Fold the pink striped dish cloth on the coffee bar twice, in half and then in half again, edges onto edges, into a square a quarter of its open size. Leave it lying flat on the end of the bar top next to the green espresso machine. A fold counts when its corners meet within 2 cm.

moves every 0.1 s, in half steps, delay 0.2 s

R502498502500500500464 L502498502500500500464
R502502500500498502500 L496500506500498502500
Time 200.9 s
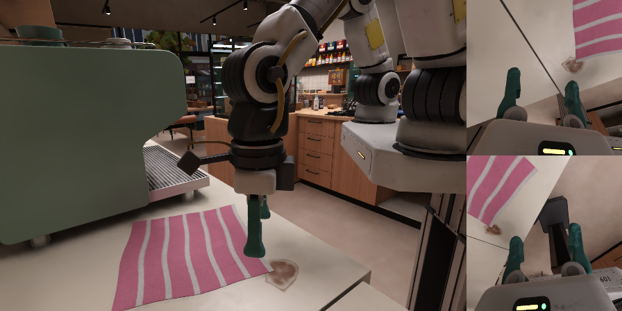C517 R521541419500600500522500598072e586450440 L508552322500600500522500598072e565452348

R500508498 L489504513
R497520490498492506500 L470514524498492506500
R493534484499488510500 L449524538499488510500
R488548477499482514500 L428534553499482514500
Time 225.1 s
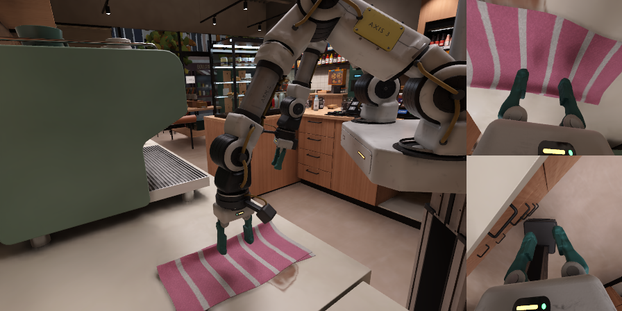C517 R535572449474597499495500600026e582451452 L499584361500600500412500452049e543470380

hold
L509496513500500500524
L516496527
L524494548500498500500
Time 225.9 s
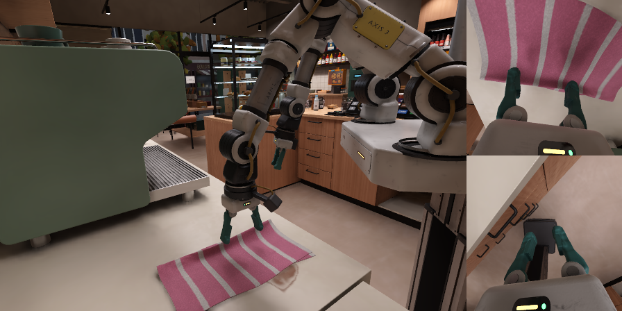C517 R535572449474597499495500600026e582451452 L504584371501600500413500450072e547468384

L528502562
L517512543500498500500
L508522524
L501530510
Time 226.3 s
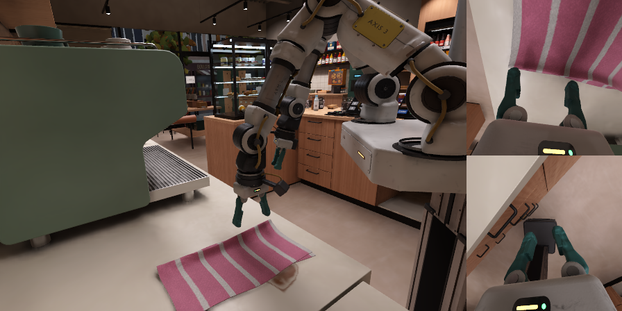C517 R535572449474597499495500600026e582451452 L510583385500600500415500448072e553466392

L498532504
L498528504
L500520504
L500498502
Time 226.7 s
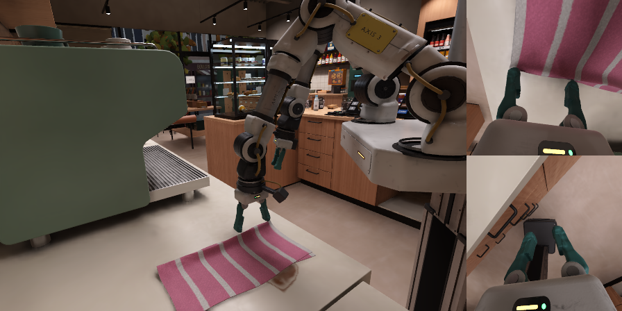C517 R535572449474597499495500600026e582451452 L510590387501600500415500448072e550470394

L500472500
L489456491
L474458480
L447474464
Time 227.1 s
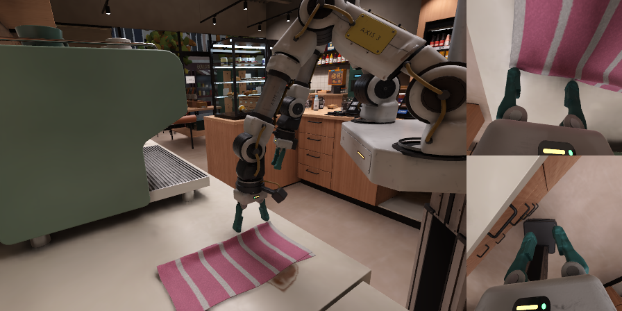C517 R535572449474597499495500600026e582451452 L509588388500600500415500448072e550470394

R500500500 L426490447
L413498438
L409498434
L409498434
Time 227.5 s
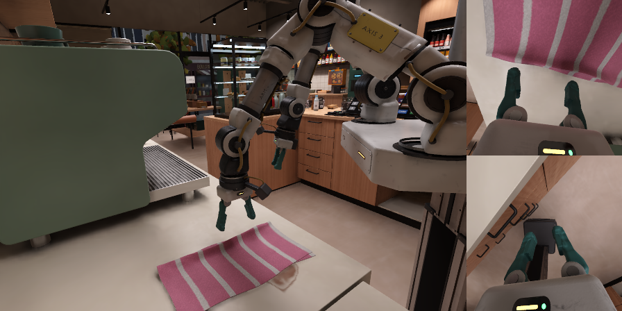C517 R535572449474597499495500600026e582451452 L498584380501600500415501448072e548471391

L415500438
L428506451
L447514466
L469522484
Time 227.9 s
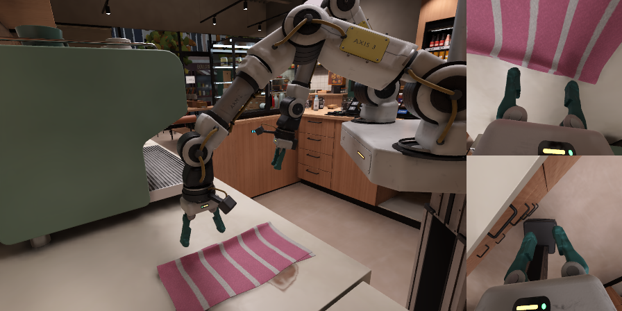C517 R535572449474597499495500600026e582451452 L479584367501600500415501448072e539480384

L484530497
L494532506
L498526506
L500498504
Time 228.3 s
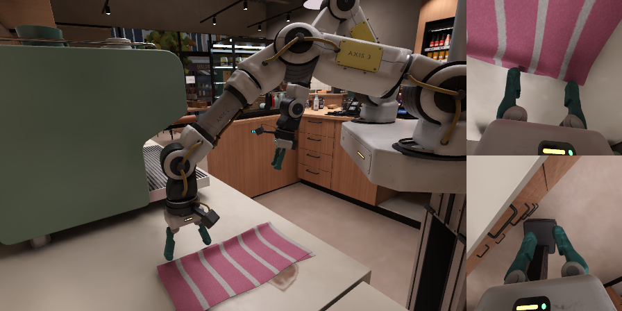C517 R535572449474597499495500600026e582451452 L473589364501600500415501448072e534489381

L504470502500500502490
L520456499500500502490
L538460495500502500476
L564476491
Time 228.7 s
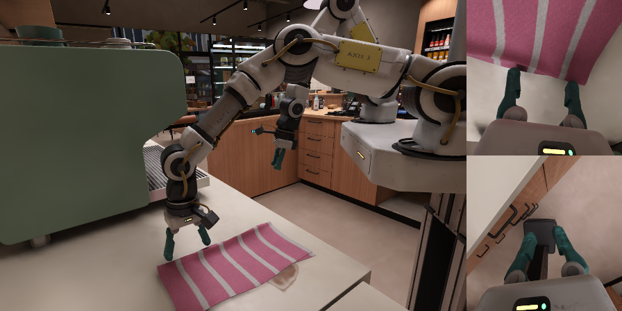C517 R535572449474597499495500600026e582451452 L473588365500600500415500448072e534489381

L583490488500504500500
L595500485500504500500
L591500487500506498500
L571500489
